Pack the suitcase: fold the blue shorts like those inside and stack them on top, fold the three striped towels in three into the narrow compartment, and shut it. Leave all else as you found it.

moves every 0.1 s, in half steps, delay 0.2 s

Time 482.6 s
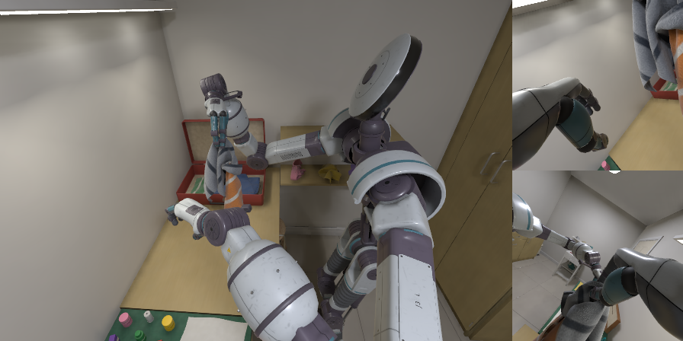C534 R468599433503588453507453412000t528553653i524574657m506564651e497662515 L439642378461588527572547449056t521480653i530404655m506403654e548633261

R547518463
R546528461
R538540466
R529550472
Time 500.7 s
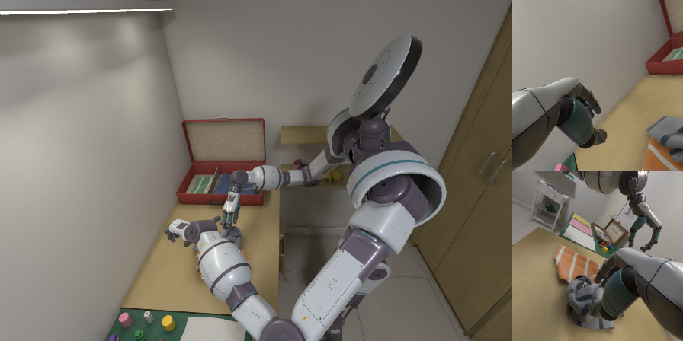C534 R457736469490597478459476412044t521525653i530590654m506590654e574716538 L406711423471594516582533454037t521471653i530413655m506413654e511678309

R513464532502530500500 L494538552
R515468532502530498500 L496538552500496500500
R519472535500532498500 L500540553498494500500e493524552
R518474537502532498500 L503538552
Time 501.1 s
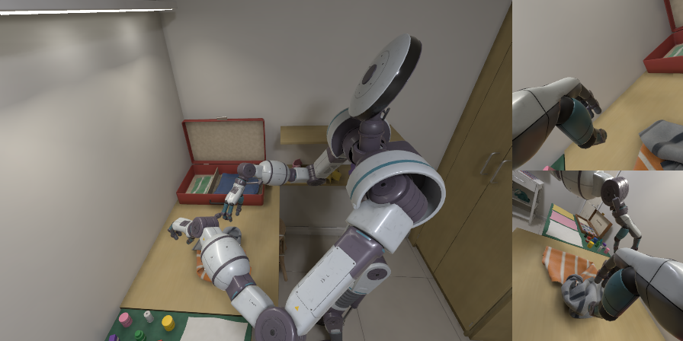C534 R461727476486597482438477425044t521525653i530590654m506590654e583716542 L405721435472595514584532457037t521471653i530413655m506413654e508687323

R520476539502530498500 L502534554500498500500
R522480540502530498500 L506540555
R521482542502530498500e538508494 L506538555
R521484544502530498500e537510490 L506534555
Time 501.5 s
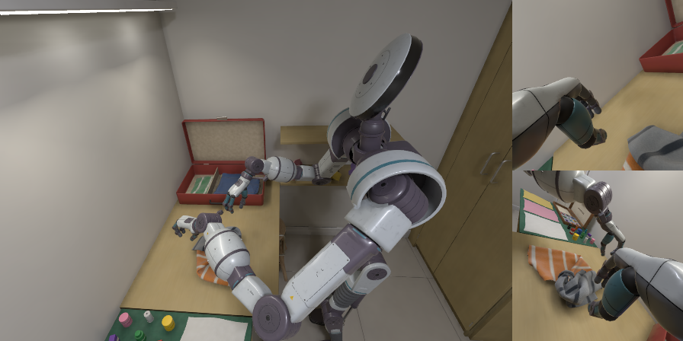C534 R465721485484598487422479442044t521525653i530590654m506590654e592717543 L405730447473595513586531459037t521471653i530413655m506413654e506692334

R522488546502530498500 L504532554
R522490546502530498500 L505530552
R521494542502526498500 L506526548
R517498535502520498500 L504522538e498508534
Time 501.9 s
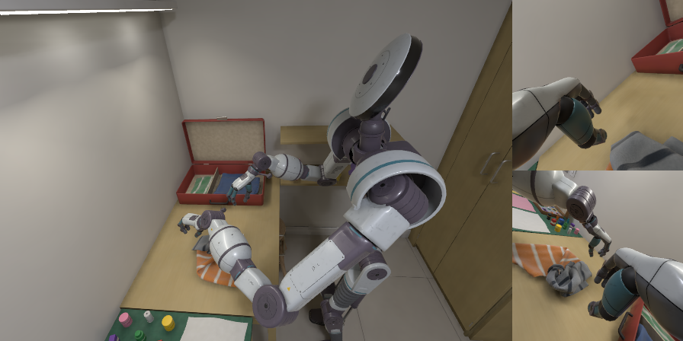C534 R470718495483598492410481461044t521525653i530590654m506590654e600718541 L406737459473595513586530459037t521471653i530413655m506413654e506696345

R513500525502514498500 L502516527e497504524
R507500514502510498500 L500508516
R503500505 L503506507
hold
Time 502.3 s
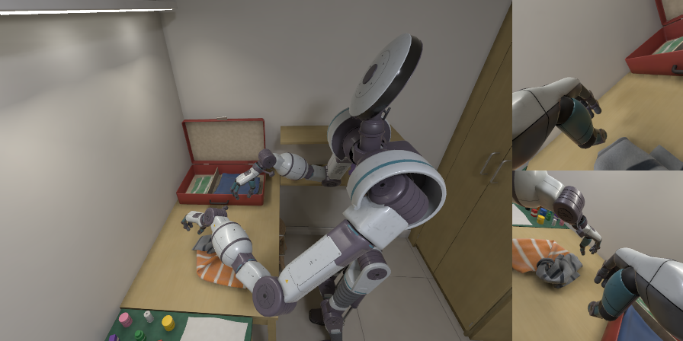C534 R473717502483598495405482474044t521525653i530590654m506590654e605719540 L407741467472595513586531459037t521471653i530413655m506413654e506698351

hold
hold
hold
L500510500
L500520500
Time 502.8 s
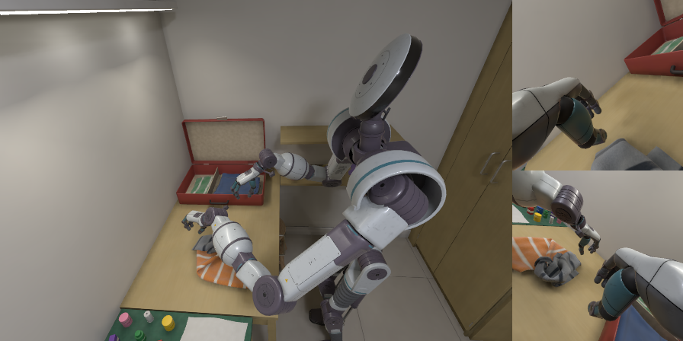C534 R473717503483598496405482475044t521525653i530590654m506590654e605719540 L407742467472595513586531459037t521471653i530413655m506413654e506698351

L500530500
L498536500
L500542500
L500544500
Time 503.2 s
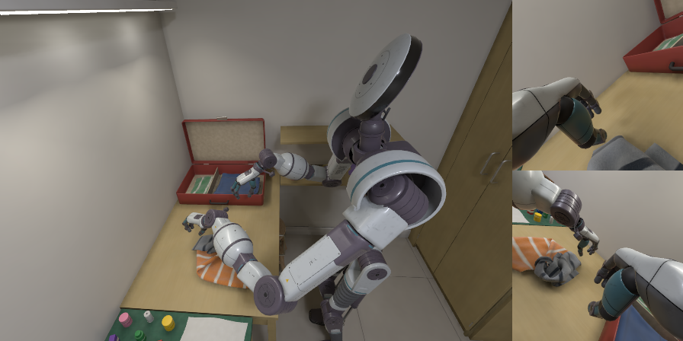C534 R473717503483598496405482475044t521525653i530590654m506590654e605719540 L407747467472595513586531459037t521471653i530413655m506413654e508700352

L500540502e508510510
L500536500500498500500e504506509
L500526500e505506507
L500520498
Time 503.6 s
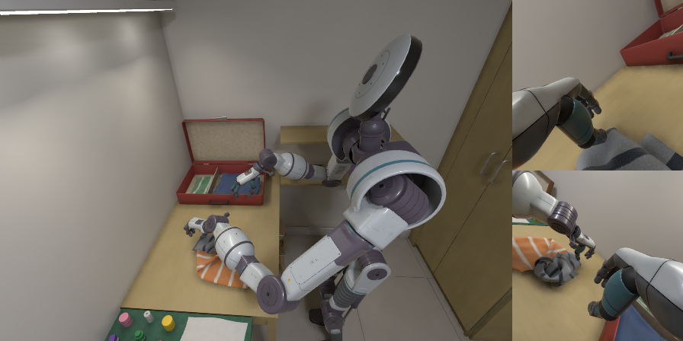C534 R473717503483598496405482475044t521525653i530590654m506590654e605719540 L407756467472595513586531459037t521471653i530413655m506413654e510702354

hold
L498504500
L494504501
L487502503
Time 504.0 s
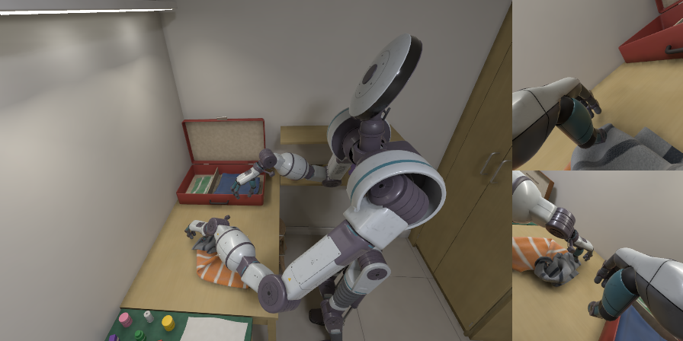C534 R473717503483598496405482475044t521525653i530590654m506590654e605719540 L407759467472595513586531459037t522470653i530413655m506413654e510703355

L480502506t500501500
L475502509
L469502509
L467502509t499501500
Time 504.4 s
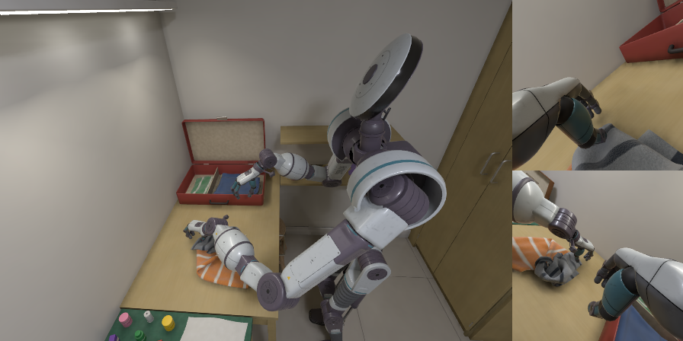C534 R474717503483598496405482475044t521525653i530590654m506590654e605719540 L404759468473595513586530459037t522470653i530413655m506413654e508702358

L467504509
L467502511
L472502508
L478504507
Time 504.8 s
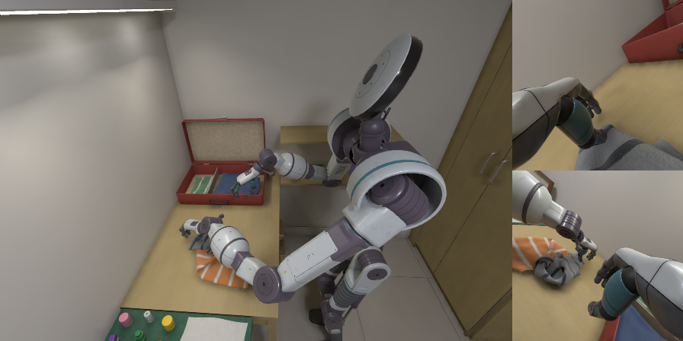C534 R474717503483598496405482475044t521525653i530590654m506590654e605719540 L397759470473595513586530459038t521471653i530413655m506413654e505699363

L485502505
L489502502
hold
Lt501500500
